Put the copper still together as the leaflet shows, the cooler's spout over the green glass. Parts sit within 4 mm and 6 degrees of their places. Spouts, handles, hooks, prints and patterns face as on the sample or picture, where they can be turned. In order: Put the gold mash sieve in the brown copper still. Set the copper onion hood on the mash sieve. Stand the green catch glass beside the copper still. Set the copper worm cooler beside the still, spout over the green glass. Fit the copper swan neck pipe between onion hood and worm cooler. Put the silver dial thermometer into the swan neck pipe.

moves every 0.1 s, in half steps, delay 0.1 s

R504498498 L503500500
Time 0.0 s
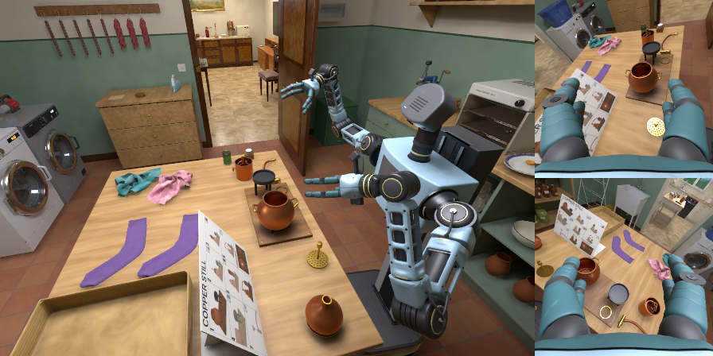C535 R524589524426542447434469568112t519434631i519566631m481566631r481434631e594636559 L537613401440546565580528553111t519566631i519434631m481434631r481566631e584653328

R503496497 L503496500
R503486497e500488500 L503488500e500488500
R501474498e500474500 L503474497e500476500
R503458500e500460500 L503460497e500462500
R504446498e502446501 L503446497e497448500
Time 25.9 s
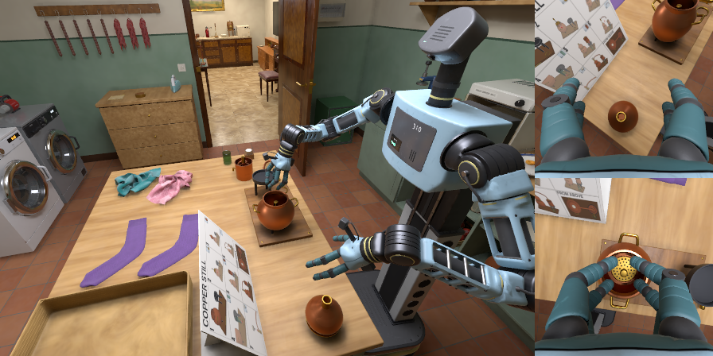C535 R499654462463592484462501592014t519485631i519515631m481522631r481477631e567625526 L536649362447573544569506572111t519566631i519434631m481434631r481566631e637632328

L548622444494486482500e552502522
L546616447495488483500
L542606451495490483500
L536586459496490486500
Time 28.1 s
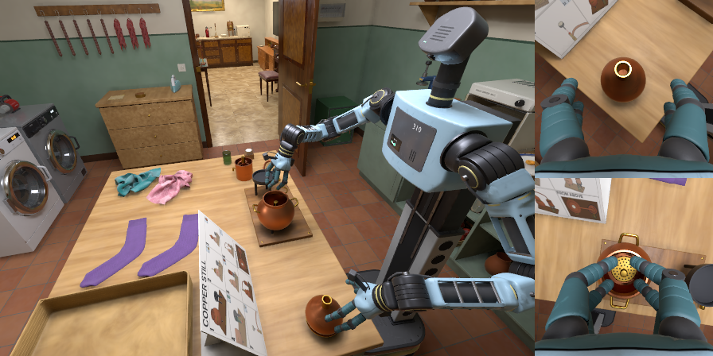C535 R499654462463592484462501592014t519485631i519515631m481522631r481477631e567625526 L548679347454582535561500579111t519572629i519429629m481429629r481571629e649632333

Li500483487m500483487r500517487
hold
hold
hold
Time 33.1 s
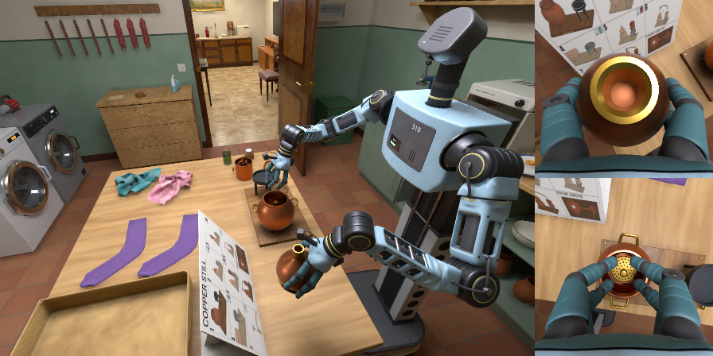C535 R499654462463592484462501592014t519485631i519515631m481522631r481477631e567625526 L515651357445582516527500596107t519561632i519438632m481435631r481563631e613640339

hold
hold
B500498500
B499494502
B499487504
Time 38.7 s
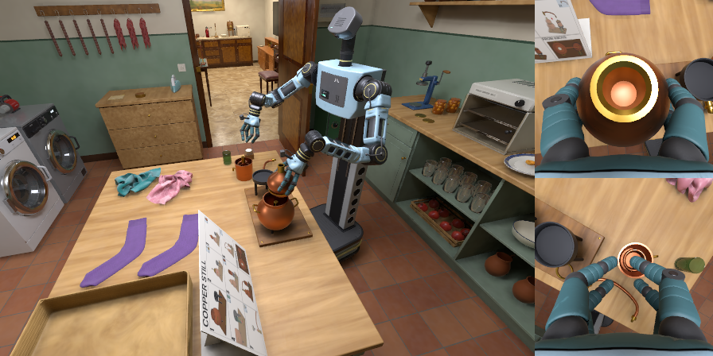C535 R467654566471592472432501573014t519485631i519515631m481522631r481477631e508625651 L506657465442581494488499599106t519561632i519438632m481435631r481563632e607638491

L475510483499496502500i502539504m502538505r502461504
Li502539504m502538505r502461504
Li502539504m502538505r502461504
Li502539503m502538505r502461504
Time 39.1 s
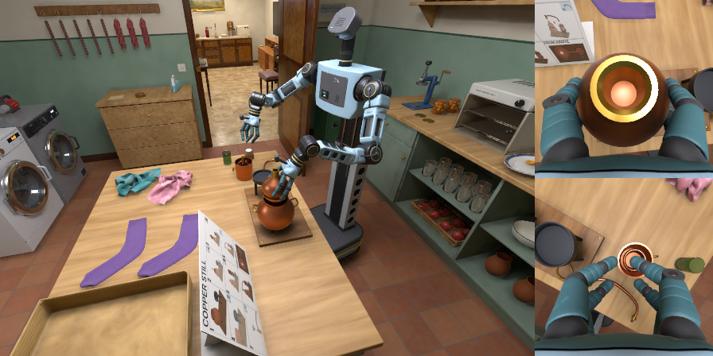C535 R467654567471592472432501573014t519485631i519515631m481522631r481477631e508625651 L503659463441581493486499599106t519561632i519438632m481435631r481563632e604638491

Li502539503m502538505r502461504
Li502539503m502538505r502461504
L503500503i502539504m502538505r502461504
L503508503499500502500i502539504m502538505r502461504
L503518503i502539504m502538505r502461504
L503524500500500503500i502539504m502538505r502461504
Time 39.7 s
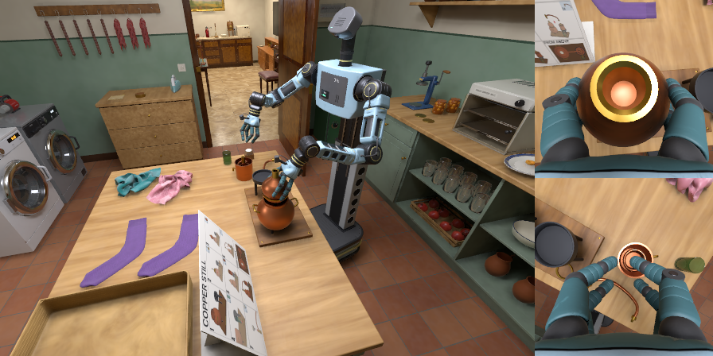C535 R467654567471592472432501573014t519485631i519515631m481522631r481477631e508625651 L503660463441580492486499599106t519561632i519438632m481435631r481563632e604638491

L503528500i502539503m502539505r502461504
L502528501i502539503m502539505r502461504
L503524503i502539504m502539505r502461504
Li502539504m502538505r502461504
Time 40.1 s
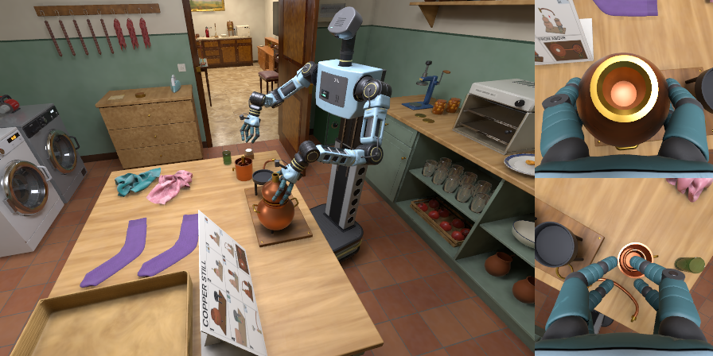C535 R467654567471592472432501573014t519485631i519515631m481522631r481477631e508625651 L502666463440580493486499599106t519561632i519438632m481435631r481563632e606639492

Li502539504m502538505r502461504
Li502539504m502539505r502461504
Li502539504m502539505r502461504
Li502539504m502539505r502461504
Rt500494500i500506500m500499500r500502500 L502500501t499479503i502533504m502533505r502467504
Rt500482500i500518500m500511500r500490500 Lt499492502i501513503m501513504r501487504
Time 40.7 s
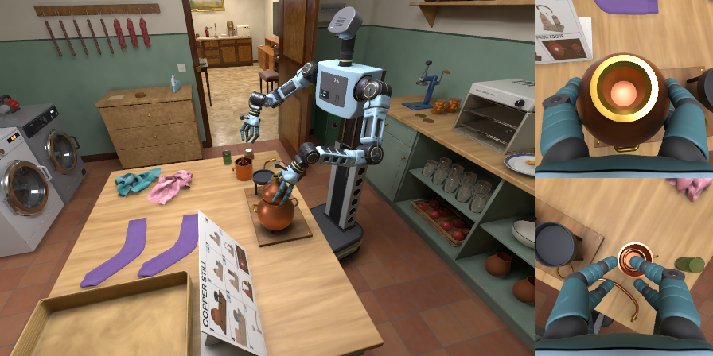C535 R467654567471592472432501573015t519485631i519516631m481522631r481477631e508625651 L503667463440580493486499599106t519561632i519438632m481435631r481563632e606639493

Rt500473500i500529500m500523500r500478500 Lt500501500i500499500m500499500r500501500
Rt500476500m500522500r500478500 Lt500503500i500497499m500497499r500503499
Lt500504499i500496498m500496498r500504498
Lt500510496i500491496m500493497r500507496
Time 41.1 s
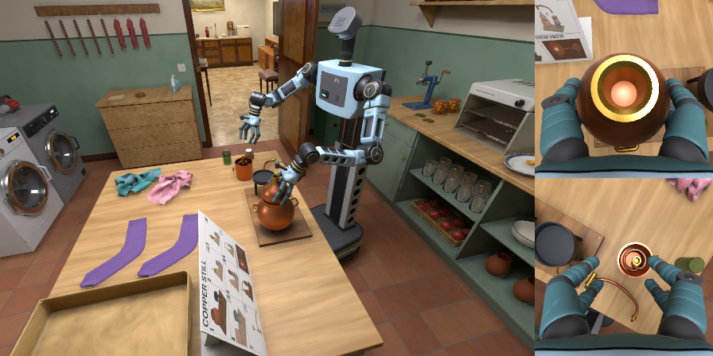C535 R467654567471592472432501573067t519458632i519541632m481541632r481459631e508625651 L503667463440580492486499599111t519564632i519435631m481432630r481567630e606639493

Lt500511495i500490495m500493497r500508496
Lt500507496i500494497m500497498r500504498
hold
Li500501500m500501500
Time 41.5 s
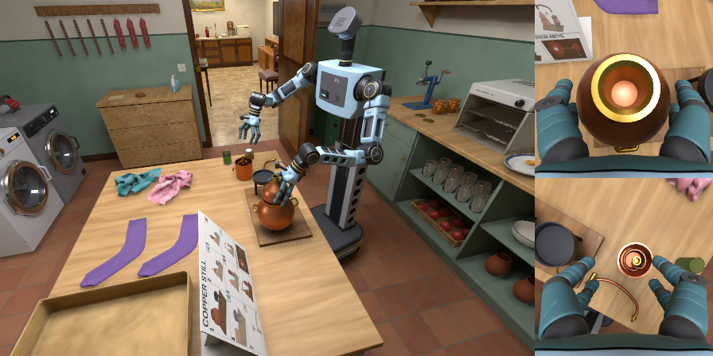C535 R467654567471592472432501573074t519454631i519545631m481545631r481455631e508625651 L503667463440580493486499599111t519574627i519426627m481426627r481573627e606639493

Li500501500
R497504507500502500500 L507490501
R492510517499506502500 L513480503
R480522531497512503500 L527460504e514500496
R471532546499518504500 L541442507e522498492
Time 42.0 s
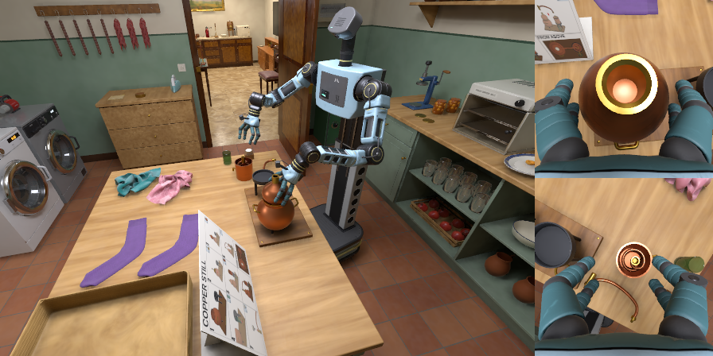C535 R466656569470592473434501575074t519454631i519545631m481545631r481455631e509625653 L504664463440580493486499599111t519574627i519427627m481427627r481573627e607639492

R457546563498526506500 L551426510e527496489
R447556578498532506500 L556414510e529490483
R440564587497536507500 L552408509e521486481
R436566592498536509500 L541408507e508484478
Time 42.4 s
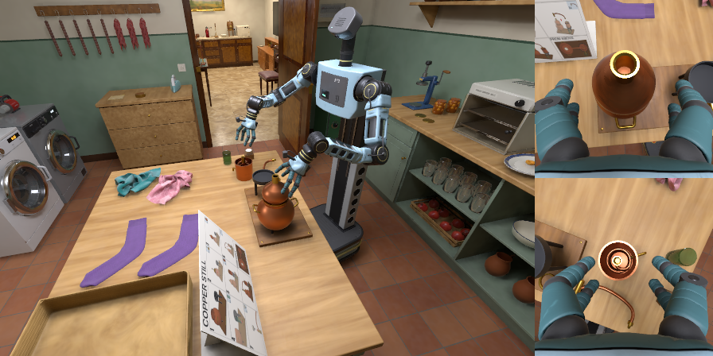C535 R458664579464590477446500584074t519454631i519545631m481545631r481455631e512626660 L512652464440580492486499599111t519574627i519427627m481427627r481573627e612638490

R433568595497538510500 L526422506
R435570594497538510500 L513438503
R435568594497538510500 L506462502
R436568592498538509500 L504478501
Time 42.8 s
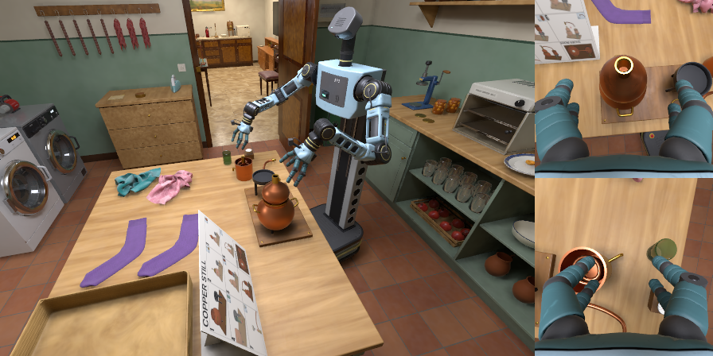C535 R447675595455588484465500594074t519454631i519545631m481545631r481455631e516626666 L515641465440580492486499599111t519574627i519427627m481427627r481573627e612636487

R441562586498534509500
R450556575497530507500
R459542560498524506500e504504501 L502498501
R472530544499518504500e501502498
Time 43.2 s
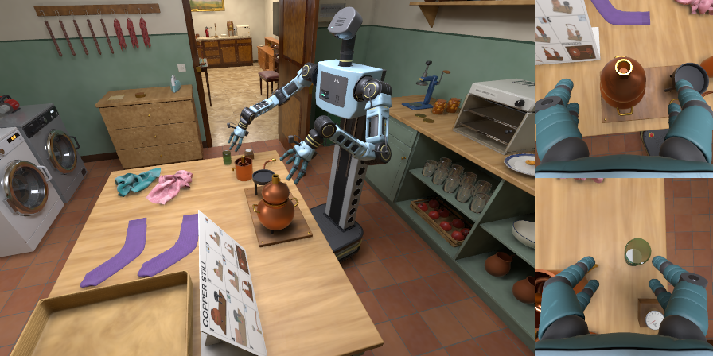C535 R438685607450586490482500598074t519454631i519545631m481545631r481455631e519628667 L515640465440580493486499599111t519574627i519427627m481427627r481573627e611636487

R484518526500512503500e498500496
hold
R499502504
hold
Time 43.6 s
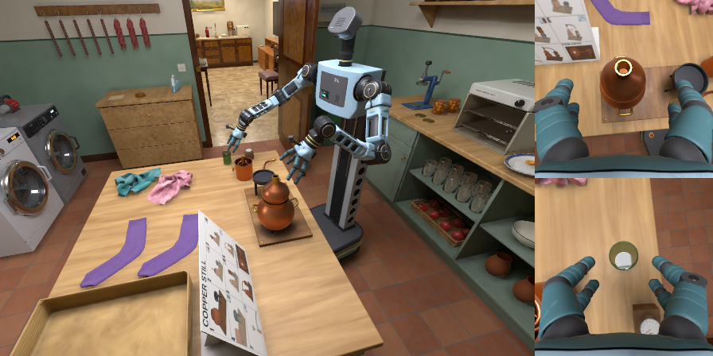C535 R436687611449586493487500599074t519454631i519545631m481545631r481455631e519628667 L515640465440580493486499599111t519574627i519427627m481427627r481573627e611636487

hold
hold
hold
R501498498
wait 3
R498508499
R493518499
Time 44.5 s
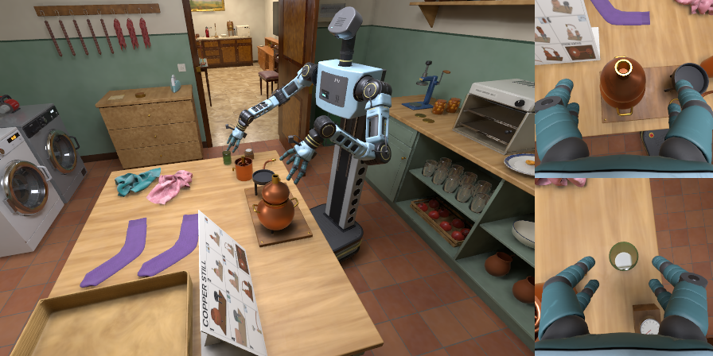C535 R435687610449586493487500599074t519454631i519545631m481545631r481455631e518628667 L515640465440580493486499599111t519574627i519427627m481427627r481573627e611636487

R484538497
R477554497
R473566496499500502500
R473566496
